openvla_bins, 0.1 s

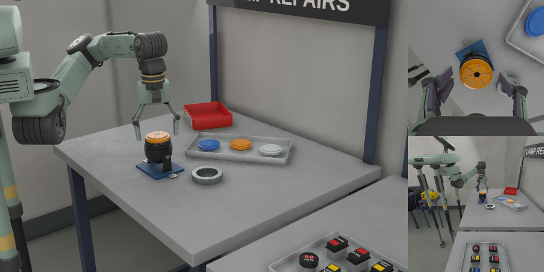R -132 -9 1390, 3 93 37, 98 -10 15, 93. Base. Camera 615, -3 -93 -37

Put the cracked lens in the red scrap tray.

128 128 128 128 128 128 136 128 128 128
